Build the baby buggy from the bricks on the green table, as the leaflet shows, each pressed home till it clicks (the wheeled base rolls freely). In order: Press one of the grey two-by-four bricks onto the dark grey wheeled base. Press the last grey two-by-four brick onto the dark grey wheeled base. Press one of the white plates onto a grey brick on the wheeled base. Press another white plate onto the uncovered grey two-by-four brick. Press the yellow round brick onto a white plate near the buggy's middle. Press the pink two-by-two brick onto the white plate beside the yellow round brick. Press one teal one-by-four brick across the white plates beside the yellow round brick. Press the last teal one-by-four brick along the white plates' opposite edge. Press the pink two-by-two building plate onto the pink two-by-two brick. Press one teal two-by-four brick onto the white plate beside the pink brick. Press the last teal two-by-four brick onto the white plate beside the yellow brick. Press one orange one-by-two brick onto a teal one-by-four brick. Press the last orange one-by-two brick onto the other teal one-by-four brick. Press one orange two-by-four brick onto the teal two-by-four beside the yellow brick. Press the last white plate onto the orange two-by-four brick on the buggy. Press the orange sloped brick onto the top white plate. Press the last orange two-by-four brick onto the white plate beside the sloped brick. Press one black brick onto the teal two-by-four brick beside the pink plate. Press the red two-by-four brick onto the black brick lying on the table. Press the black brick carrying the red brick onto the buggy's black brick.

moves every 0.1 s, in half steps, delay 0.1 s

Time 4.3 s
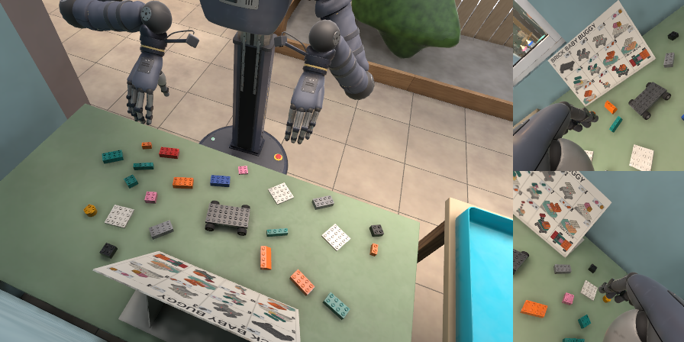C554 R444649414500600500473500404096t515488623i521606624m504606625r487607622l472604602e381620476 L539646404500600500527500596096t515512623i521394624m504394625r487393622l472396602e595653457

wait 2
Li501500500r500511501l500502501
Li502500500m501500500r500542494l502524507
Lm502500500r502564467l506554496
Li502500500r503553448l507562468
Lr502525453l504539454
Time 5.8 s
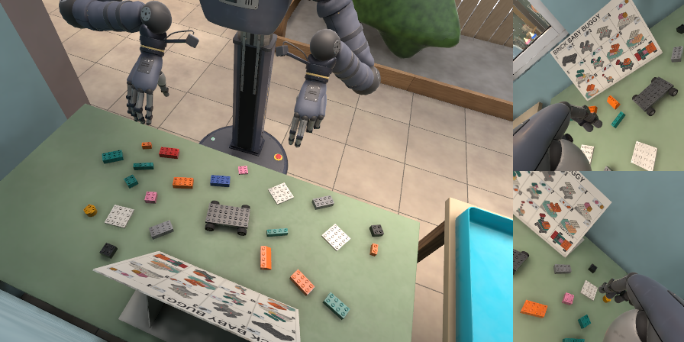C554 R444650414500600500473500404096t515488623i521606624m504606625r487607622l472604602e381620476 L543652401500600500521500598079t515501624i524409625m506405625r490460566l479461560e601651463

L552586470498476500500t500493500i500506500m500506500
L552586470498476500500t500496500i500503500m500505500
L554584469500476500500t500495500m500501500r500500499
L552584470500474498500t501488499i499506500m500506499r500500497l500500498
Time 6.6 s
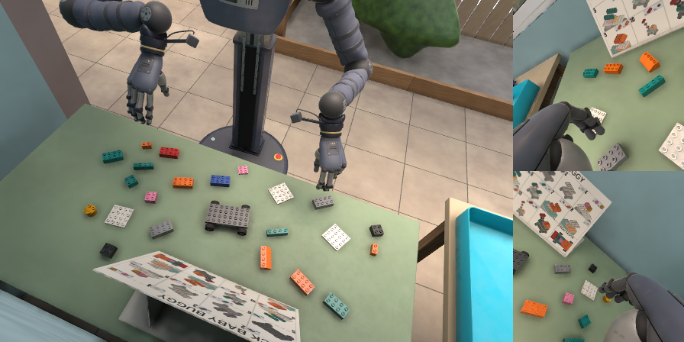C554 R444650414500600500473500404096t515488623i521606624m504606625r487607622l472604602e381620476 L565689388500600500485500599050t515484624i523420625m506418625r490460565l479461559e600656482

L535558478498482498500
L522536486498488498500
L507516495
hold
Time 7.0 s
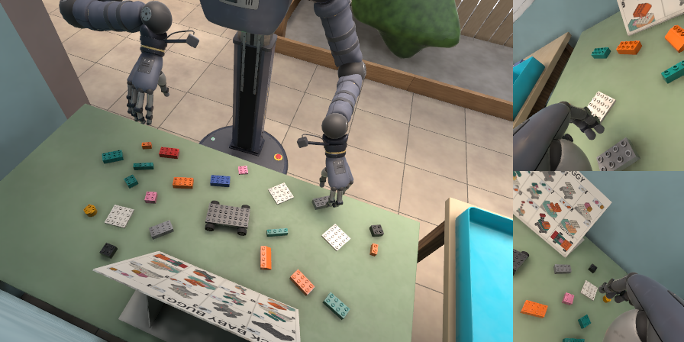C554 R444650414500600500473500404096t515488623i521606624m504606625r487607622l472604602e381620476 L573702383500600500472500596055t515488624i524418625m506418625r490460566l478461560e596659482

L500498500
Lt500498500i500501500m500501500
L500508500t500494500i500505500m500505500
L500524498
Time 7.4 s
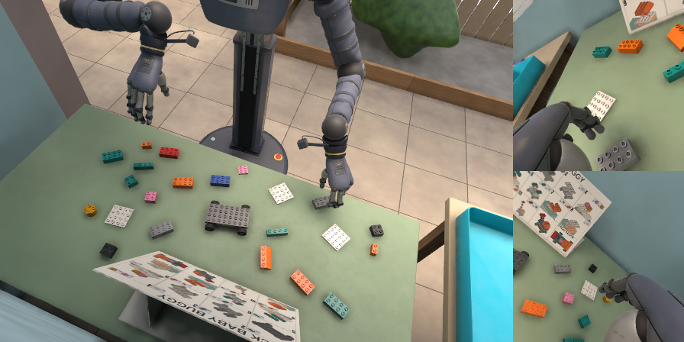C554 R444650414500600500473500404096t515488623i521606624m504606625r487607622l472604602e381620476 L573702383500600500472500596055t515488624i524418625m506418625r490460566l478461560e595659482

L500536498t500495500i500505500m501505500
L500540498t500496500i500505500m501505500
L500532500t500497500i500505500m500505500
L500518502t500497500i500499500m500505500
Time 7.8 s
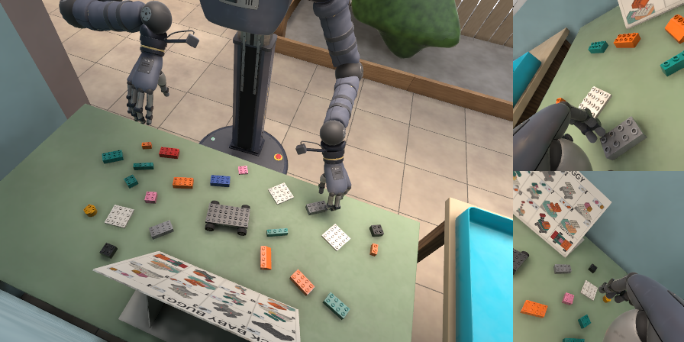C554 R444650414500600500473500404096t515488623i521606624m504606625r487607622l472604602e381620476 L573709382500600500472500596043t515482624i524424625m507424625r490460566l478461560e593660483

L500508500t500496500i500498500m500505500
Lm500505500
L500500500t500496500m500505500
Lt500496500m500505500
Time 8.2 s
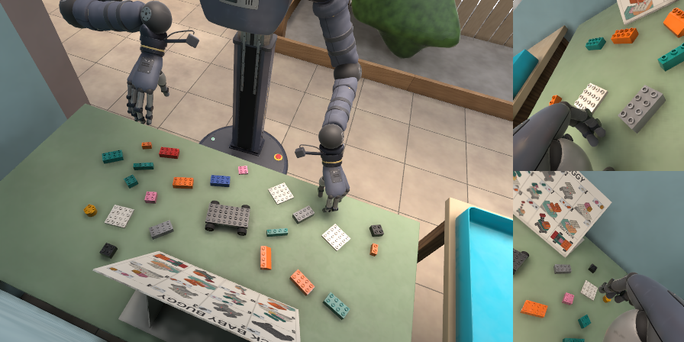C554 R444650414500600500473500404096t515488623i521606624m504606625r487607622l472604602e381620476 L573712382500600500472500596036t515478624i524424625m506431625r490460566l478461560e593660483

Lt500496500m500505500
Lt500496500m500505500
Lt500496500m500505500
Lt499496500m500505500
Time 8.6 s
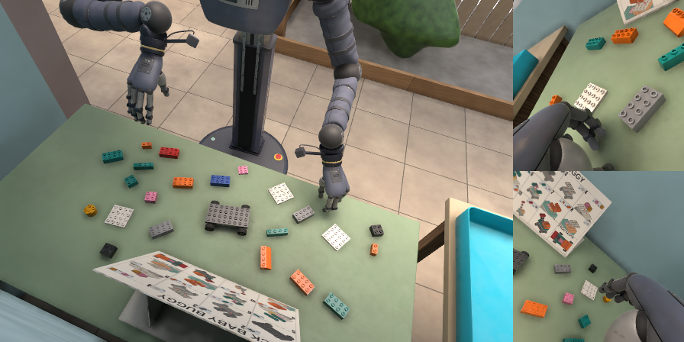C554 R444650414500600500473500404096t515488623i521606624m504606625r487607622l472604602e381620476 L573712383500600500472500596029t516474624i524424625m506437625r490460566l478461560e593660483

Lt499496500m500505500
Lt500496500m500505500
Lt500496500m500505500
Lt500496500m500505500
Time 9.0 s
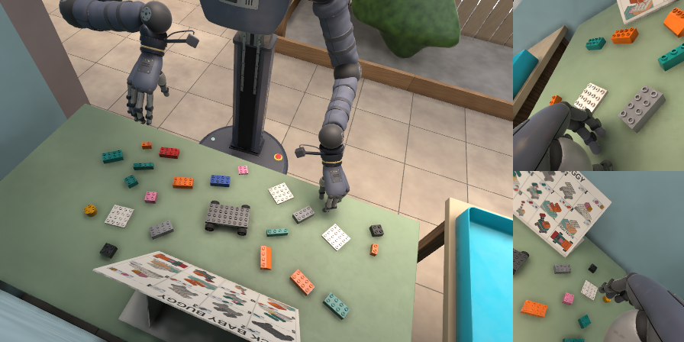C554 R444650414500600500473500404096t515488623i521606624m504606625r487607622l472604602e381620476 L573712383500600500472500596021t515469624i524424625m506443626r490460566l478461560e593660483

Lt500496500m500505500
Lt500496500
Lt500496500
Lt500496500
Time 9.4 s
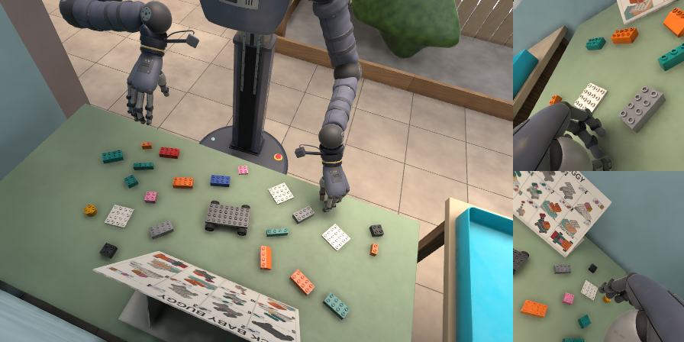C554 R444650414500600500473500404096t515488623i521606624m504606625r487607622l472604602e381620476 L573712383500600500472500596013t515465624i524424625m506449626r490460566l478461560e593660483

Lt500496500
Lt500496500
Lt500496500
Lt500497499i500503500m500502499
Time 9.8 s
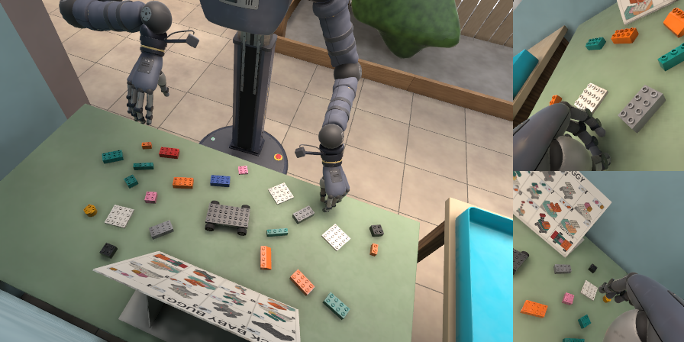C554 R444650414500600500473500404096t515488623i521606624m504606625r487607622l472604602e381620476 L573712383500600500472500596009t515460625i524424625m506449626r490460566l478461560e593660483

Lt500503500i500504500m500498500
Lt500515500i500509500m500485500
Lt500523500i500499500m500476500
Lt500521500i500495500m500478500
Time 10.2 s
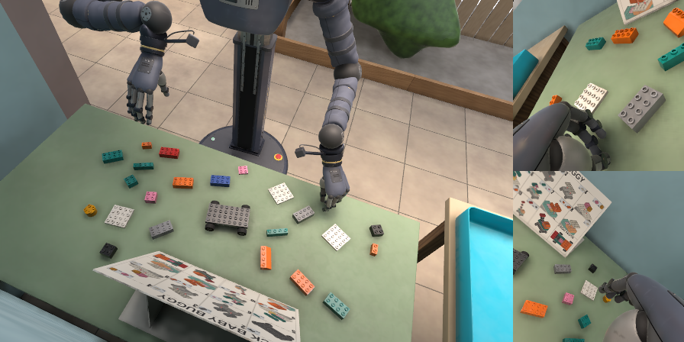C554 R444650414500600500473500404096t515488623i521606624m504606625r487607622l472604602e381620476 L573712383500600500472500596010t515463625i524428625m507446626r490460566l478461560e593660483

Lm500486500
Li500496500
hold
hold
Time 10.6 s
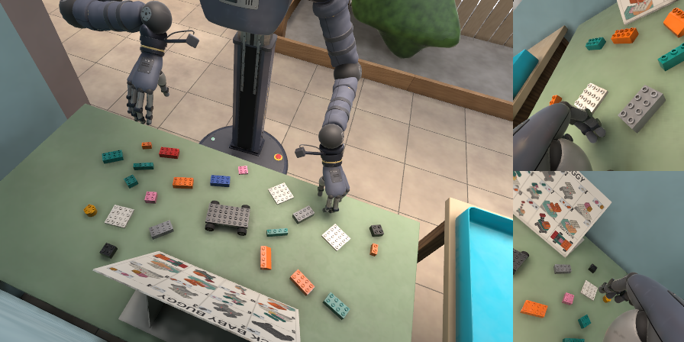C554 R444650414500600500473500404096t515488623i521606624m504606625r487607622l472604602e381620476 L573712383500600500472500596045t515483625i524423625m507423626r490460566l478461560e593660483

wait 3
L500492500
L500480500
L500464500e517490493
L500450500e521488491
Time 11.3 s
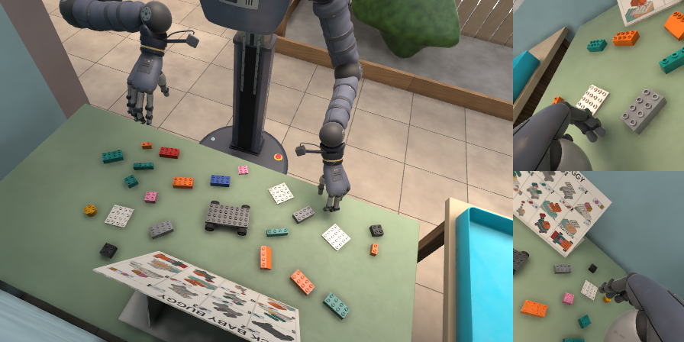C554 R444650414500600500473500404096t515488623i521606624m504606625r487607622l472604602e381620476 L573709383500600500472500596045t515483625i524423625m507423626r490460566l478461560e593660483

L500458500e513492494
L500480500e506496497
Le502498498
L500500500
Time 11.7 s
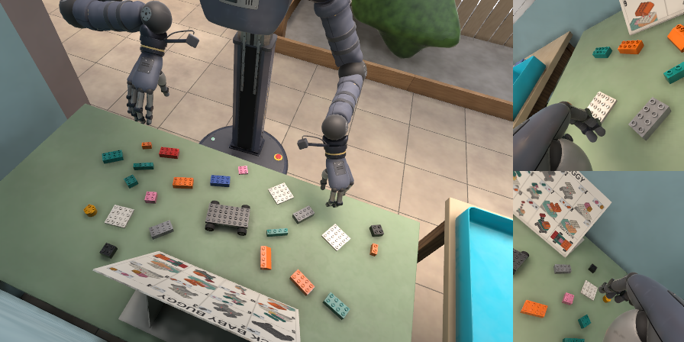C554 R444649414500600500473500404096t515488623i521606624m504606625r487607622l472604602e381620476 L573702383500600500472500596045t515483625i524423625m507423626r490460566l478461560e596658482

hold
L489500492500496500500t500505500i500495500m500495500
L471500480500488500500
L450500465500478500500
L434502454500472500500
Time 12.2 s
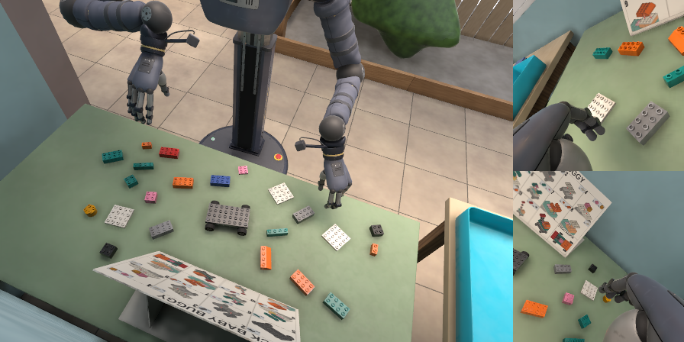C554 R444649414500600500473500404096t515488623i521606624m504606625r487607622l472604602e381620476 L571702381500600500468500595052t515487625i524419626m507419626r490460566l478461560e593660479

L432500454500472500500
L446500464500476500500
L468500477500484500500
L487500492
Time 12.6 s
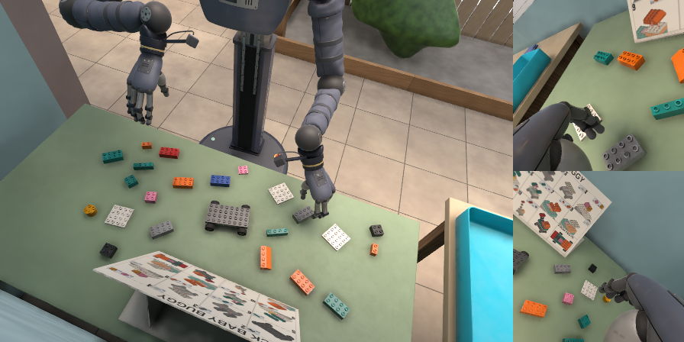C554 R444650414500600500473500404096t515488623i521606624m504606625r487607622l472604602e381620476 L559702372500600500452500588055t515488625i524418625m507418626r490460566l478461560e576665468

hold
hold
L500502500t500498500i500501500m500501500
L502516500t500494500i500505500m500506500
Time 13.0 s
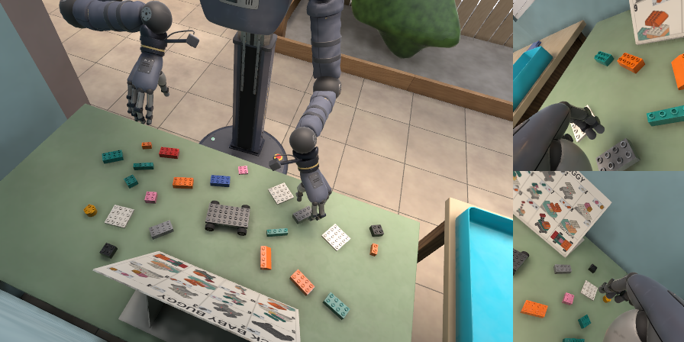C554 R444649414500600500473500404096t515488623i521606624m504606625r487607622l472604602e381620476 L556702371500600500447500585055t515488625i524418625m507418626r490460566l478461560e574665466

L502532500500502500500
L502540502t500495500i500505500m500506500
L500538502t500496500i500505500m500506500
L500526500t500496500i500505500m500506500
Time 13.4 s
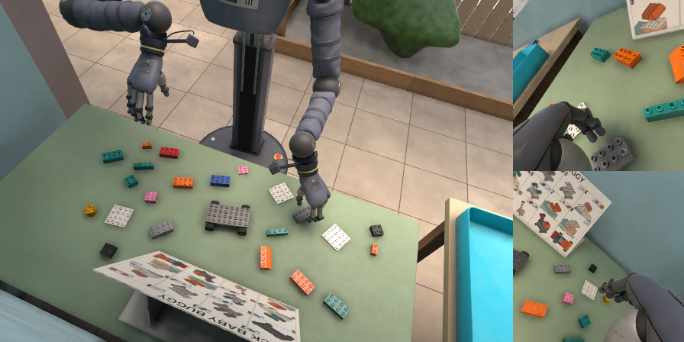C554 R444650414500600500473500404096t515488623i521606624m504606625r487607622l472604602e381620476 L556708370500600500448500586044t515483625i524423626m507424626r490460566l478461560e573665467

L500514500t500496500i500505500m500506500
Lt500496500i500505500m500506500
Lt500495500i500505500m500506500
Lt500495500i500505500m500506500
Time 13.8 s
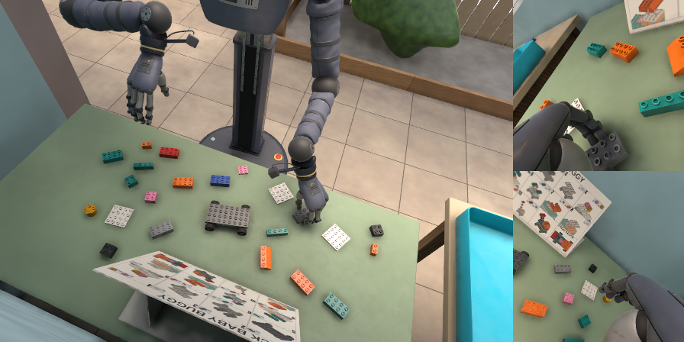C554 R444650414500600500473500404096t515488623i521606624m504606625r487607622l472604602e381620476 L556712370500600500448500586033t515478625i524429626m507431626r490460566l478461560e573666468

Lt499500500i500506500m500501500
Li500506500m500501499
Lt500493498i500502499m499504498r500500499
Lt502483496i499504498m499508497r500499498l501499498
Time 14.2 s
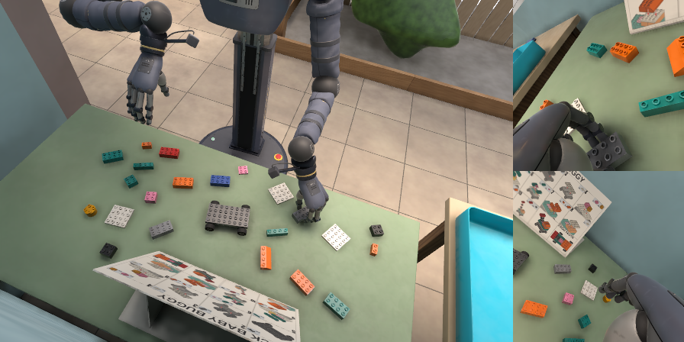C554 R444650414500600500473500404096t515488623i521606624m504606625r487607622l472604602e381620476 L556712371500600500448500586030t515479625i524434626m507434626r490460566l478461560e573666468

Lt503476493i499506497m499510496r500500497
Li499509497m500511496r500500497l501499497
Lr500500497
L500496500t501480495m500512496r500500497l500500498
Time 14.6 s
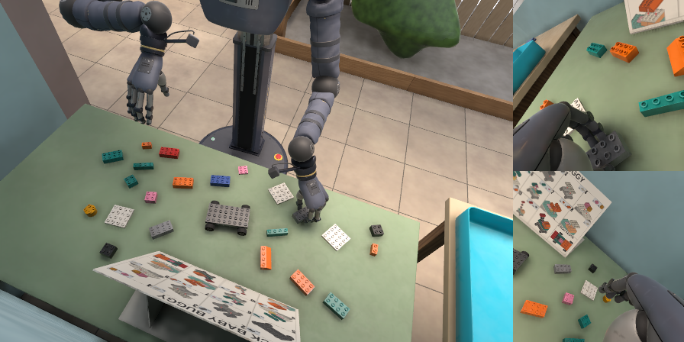C554 R444650414500600500473500404096t515488623i521606624m504606625r487607622l472604602e381620476 L556712371500600500448500586026t516475624i524433625m506434625r490460564l479460557e573666468

L500474500r500500497l500500498
L498450500500504500500r500500497l500500498
L488450498500516500500
L475466498500530500500i498509498r500499497l500499498
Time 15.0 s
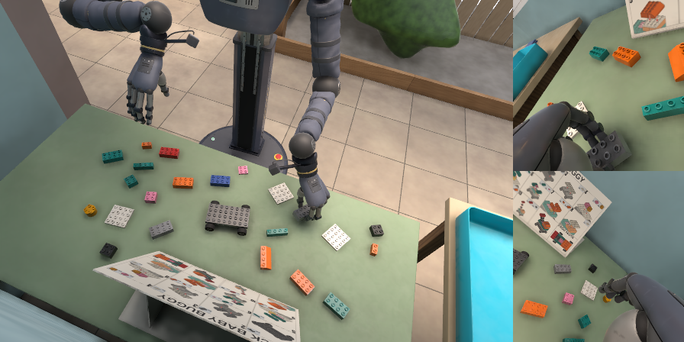C554 R444650414500600500473500404096t515488623i521606624m504606625r487607622l472604602e381620476 L556708371500600500448500586026t516475624i524434625m507434626r490460561l479460555e574665467

L465480497500538500500
L463486498500538500500
L459490496500538500500t501479494r500499498l500499498e524488486
L459492496500538500500
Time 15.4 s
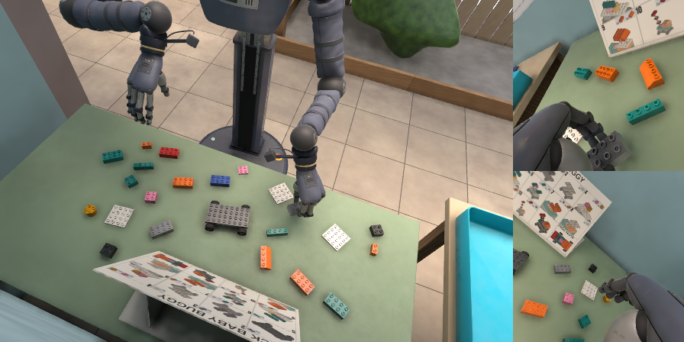C554 R444650414500600500473500404096t515488623i521606624m504606625r487607622l472604602e381620476 L549701370500600500472500596026t516475624i523434625m507435626r490459558l478459553e578664466

L459492496500538500500
L459494496500538502500r500498499
L459496496500538502500
L459496496500538500500
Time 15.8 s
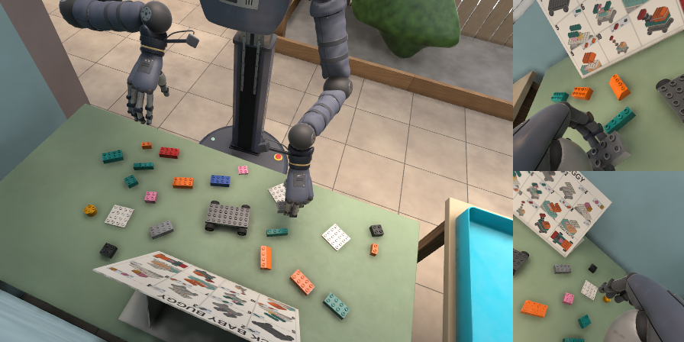C554 R444650414500600500473500404096t515488623i521606624m504606625r487607622l472604602e381620476 L540700369500600500500500600026t516475624i523434625m507435626r490458556l478458551e582661462

L457496499500538500500
L459498498500538500500
L459496496500538502500
L459496496500538502500
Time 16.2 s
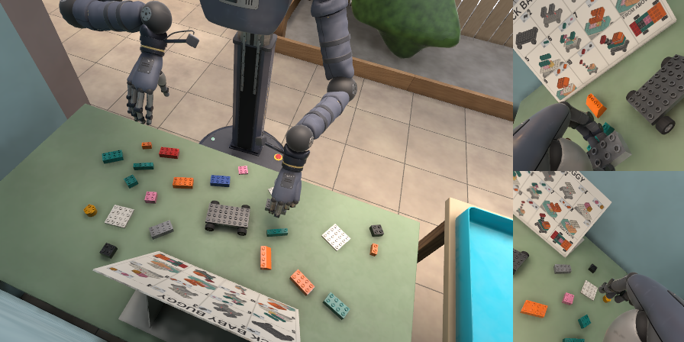C554 R444650414500600500473500404096t515488623i521606624m504606625r487607622l472604602e381620476 L531699369501600500528500596026t516475624i523434625m507435626r490457556l478458551e584659458

L459498496500538500500
L459498496500538500500
L459496496500538502500
L459496496500538502500
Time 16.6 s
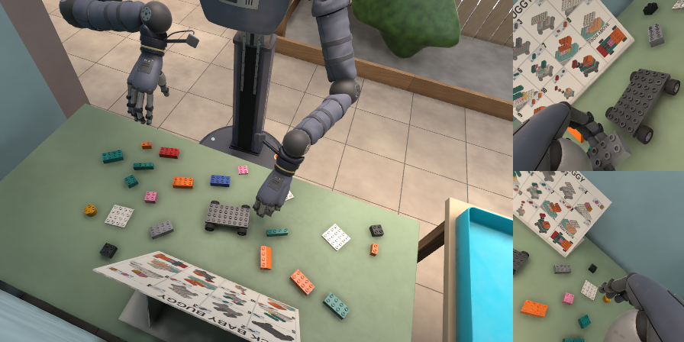C554 R444650414500600500473500404096t515488623i521606624m504606625r487607622l472604602e381620476 L522698368501600500554500584026t516475624i523434625m507435626r490457556l478458551e584656451

L459498496500538500500
L457496497500538500500
L457496497500536502500
L457496497500536502500
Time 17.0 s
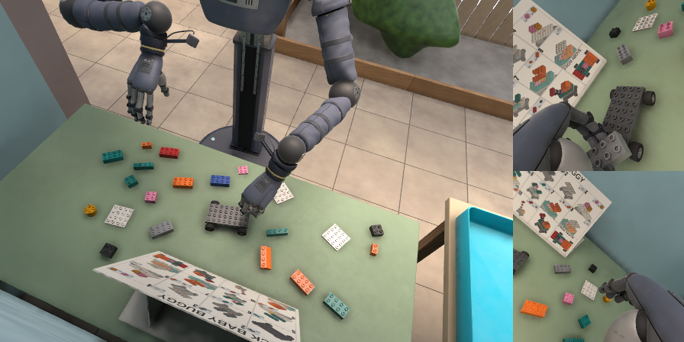C554 R444650414500600500473500404096t515488623i521606624m504606625r487607622l472604602e381620476 L513698367501600500576500565026t516475624i523434625m507435626r490457556l478458551e581653444

L457498499500538500500
L459498496500538500500
L459498496500538500500
L459498496500538500500
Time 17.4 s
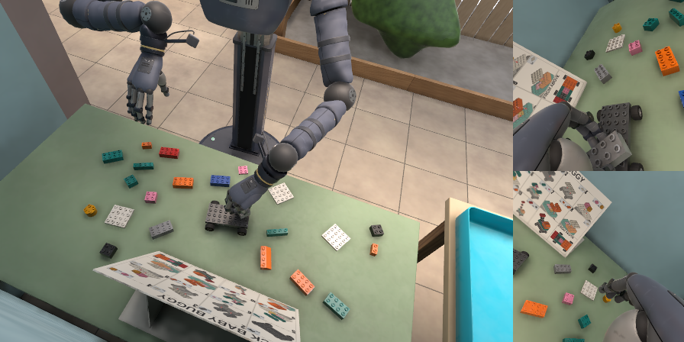C554 R444650414500600500473500404096t515488623i521606624m504606625r487607622l472604602e381620476 L504697366500600500591500542026t516475624i523434625m507435626r490457556l478458551e575650437

L459500498500538500500
L459502498500538502500
L457504497500538502500
L461508496500538500500
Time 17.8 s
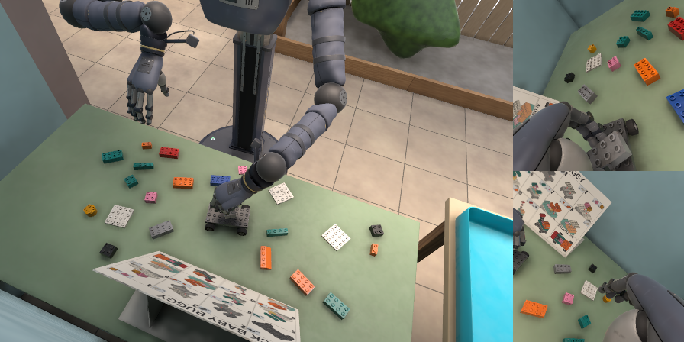C554 R444650414500600500473500404096t515488623i521606624m504606625r487607622l472604602e381620476 L495698366500600500599500515026t516475624i523434625m507435626r490457556l478458551e566646430

L469512497498532500500
L482512499498522500500
L492508501500512500500
hold
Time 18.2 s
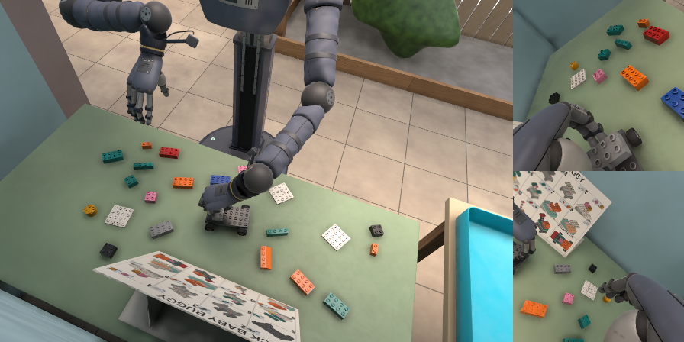C554 R444650414500600500473500404096t515488623i521606624m504606625r487607622l472604602e381620476 L489700365500600500600500492026t516475624i523434625m507435626r490457556l478458551e555642425

hold
hold
L500506500498504500500
L498510498496506503500
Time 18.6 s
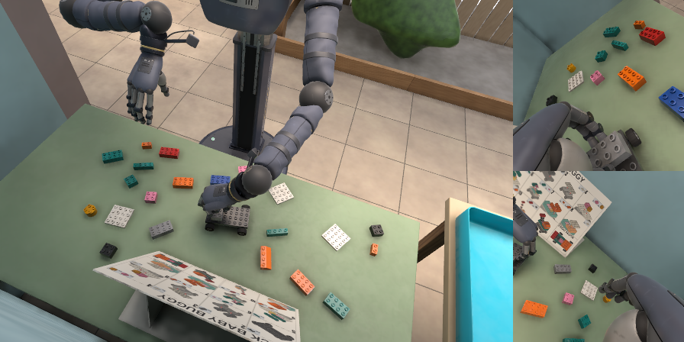C554 R444650414500600500473500404096t515488623i521606624m504606625r487607622l472604602e381620476 L488700365500600500599500489026t516475624i523434625m507435626r490457556l478458551e554642424

L498510498
L500508500498502500500
L500508502
L500510502t500479495m499512495
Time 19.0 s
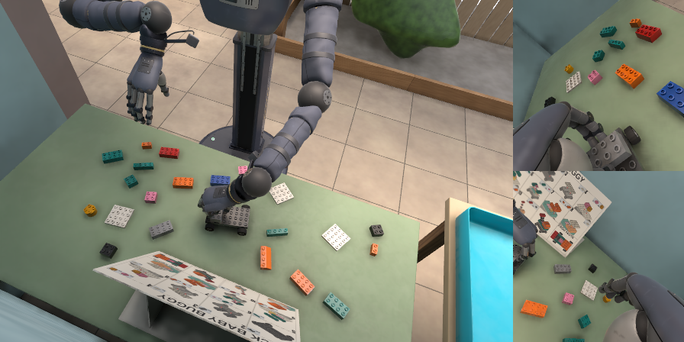C554 R444650414500600500473500404096t515488623i521606624m504606625r487607622l472604602e381620476 L488702365499600498599501486026t516475624i523434625m507435626r490457556l478458551e553642424

L500508500
hold
hold
hold
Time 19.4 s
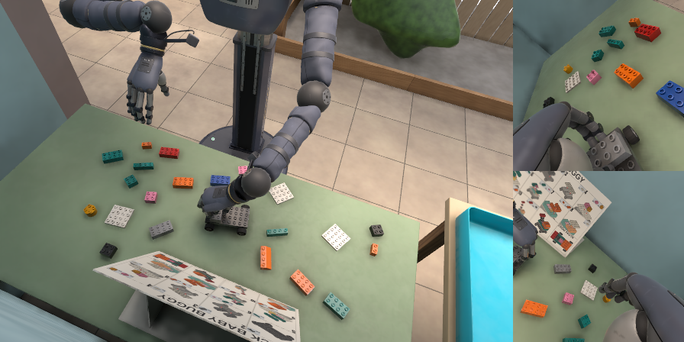C554 R444649415500600500473500404096t515488623i521606624m504606625r487607622l472604602e381620476 L488703365499600498599501486026t515475625i523434625m506435625r490457556l478458551e553642424

L504506499t502469489i499514496m499517493r499500501
L504508499t503460482i498519493m499521489
L502510500t503459482m499522489
L502512500t503459482i497520493m499523489
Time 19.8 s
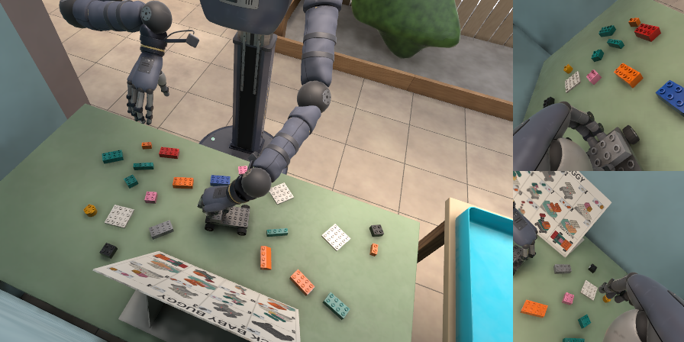C554 R444649414500600500473500404096t515488623i521606624m504606625r487607622l472604602e381620476 L488703365499600498599501486025t515475624i524434625m506435625r490457556l478458551e553642424

L502516500r500500499
L504520499
L504524501
L506526501
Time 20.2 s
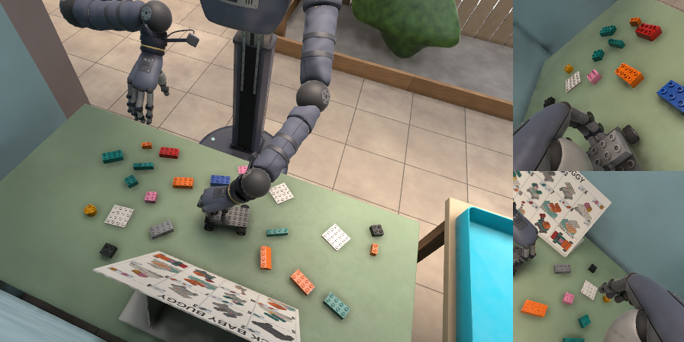C554 R444649415500600500473500404096t515488623i521606624m504606625r487607622l472604602e381620476 L488703365498600497599502486025t516475624i524434625m508435625r490457556l478458551e552642424

L506526501
hold
Lt504458481i497520493m497521491
hold
